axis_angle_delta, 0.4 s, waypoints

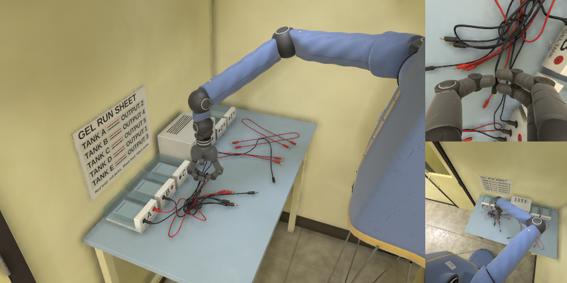R 752 -108 73, 0 1 -100, 93 36 0, 1, tips 0 -13 159, 15 8 159, -15 12 160. Base. Camera 136 843 1016, 43 -71 -55, -86 -51 -2

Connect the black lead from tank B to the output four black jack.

position: 0.1 -1.1 0.1; gripper: 0.0; thumb: 0.0 0.5 -0.4; index: 0.0 -0.1 -0.1; middle: 0.0 -0.5 -0.2
base: 0.0 0.1 0.0
